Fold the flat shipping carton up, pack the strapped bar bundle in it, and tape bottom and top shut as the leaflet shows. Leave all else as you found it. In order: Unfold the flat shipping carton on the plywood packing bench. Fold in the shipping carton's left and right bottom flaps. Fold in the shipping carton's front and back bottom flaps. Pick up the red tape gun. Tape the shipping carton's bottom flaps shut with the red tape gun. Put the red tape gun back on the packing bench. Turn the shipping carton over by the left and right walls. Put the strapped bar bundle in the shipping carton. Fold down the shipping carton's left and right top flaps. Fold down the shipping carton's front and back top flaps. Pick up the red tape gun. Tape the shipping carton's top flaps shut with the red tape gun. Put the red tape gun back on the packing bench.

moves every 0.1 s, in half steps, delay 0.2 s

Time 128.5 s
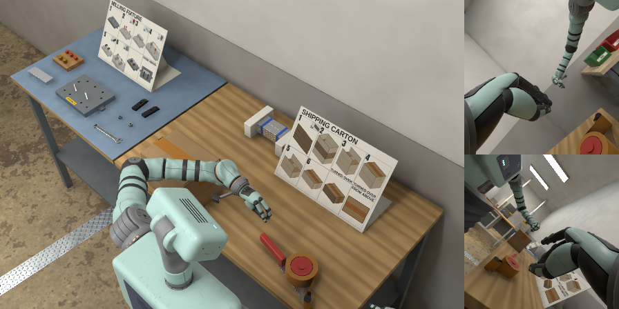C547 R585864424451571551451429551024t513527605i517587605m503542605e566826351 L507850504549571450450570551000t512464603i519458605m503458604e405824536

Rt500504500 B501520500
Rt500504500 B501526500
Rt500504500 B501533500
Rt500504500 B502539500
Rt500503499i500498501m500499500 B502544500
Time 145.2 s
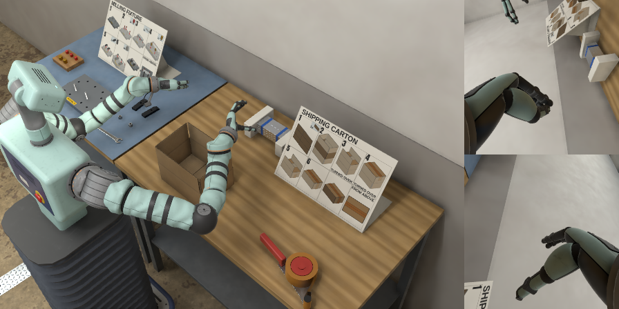C547 R497827598578534552469448580081t512490603i518590604m504589605e460819483 L437847670559549563420542542000t512464602i520459605m504457605e330861626

R479490527503502532500 L500488502480492499500i499501500e478462557
R477488529503504534500 Lt502499501e489480528
R481492519501504524500 L496498500498500500500
Lt502499500
R498496500
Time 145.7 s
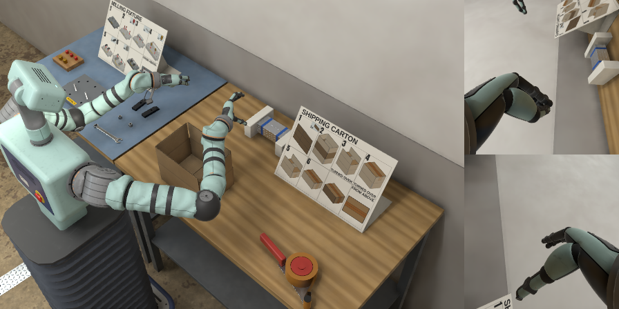C547 R492826606566555552490439578081t512490603i518590604m504589605e463814491 L438845671555561558417548528000t512464602i520459605m504457605e329855634

hold
hold
L498496498
L502492494498504498500
L509486484498508496500
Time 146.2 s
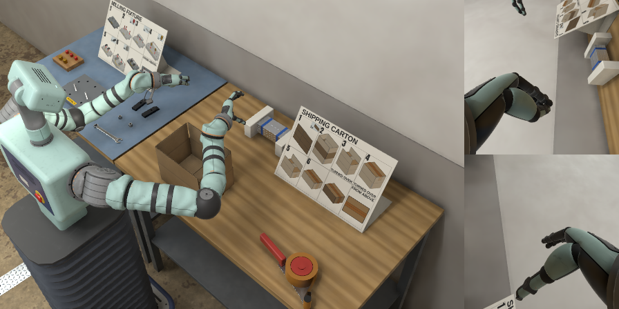C547 R492826607565556551491439578081t512490603i518590604m504589605e463813492 L438845670554561558417548528000t512463602i520459605m504457605e329855634

L513480474496512492500
L519474465494516490500e506488510
L523466457494520488500e507482516
L526460449492524486500e512480514
L528454443491526482500e514478514
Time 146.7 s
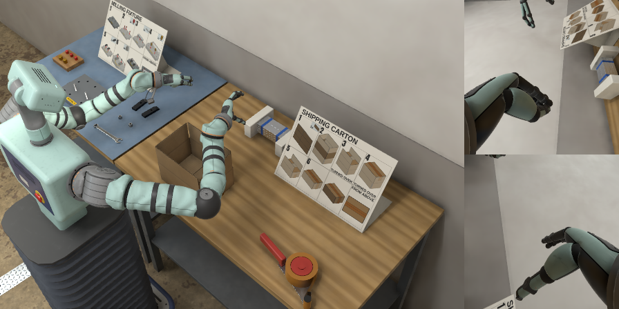C547 R492826607565556551491439578081t512490603i518590604m504589605e463813492 L442841664564559549423554534000t512463602i520459605m504457605e331854635

L528448437487526480500e513474516
L524442435485528479500e515472519
L522438433483528479500e515468519
L518434435479528477500e517464519
L516430438475526477500e517462519
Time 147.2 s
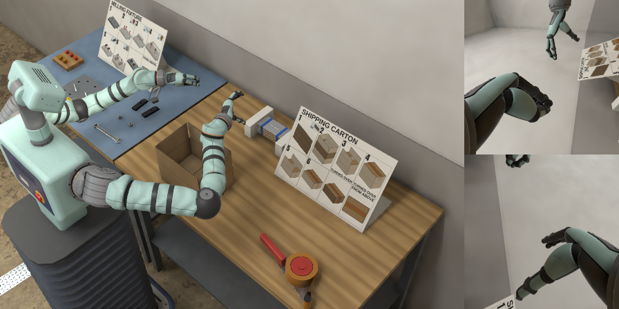C547 R492826607565556551491439578081t512490603i518590604m504589605e463813492 L451827646582551525444570544000t512463602i520459605m504457605e334848639

L514432446471522479500e517460521
L512432454467518483500e517460519
L509434464464514487500t502499500e518458515
L511440474462510491500e518458513
L512448486460504495500e518458511
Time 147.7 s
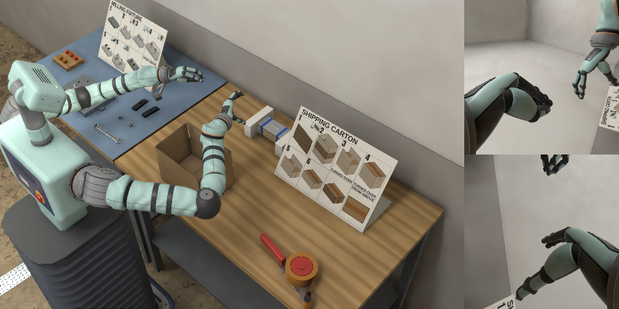C547 R492826607565556551491439578081t512490603i518590604m504589605e463813492 L456809631593537495466589531000t512463602i520459605m504457605e338837644

L514460498458498501500e516460511
L516470511458492507500e514456510
L519482519459488515500e514454508
L519496525461486521500e512452508
L517512529463482527500e510450508
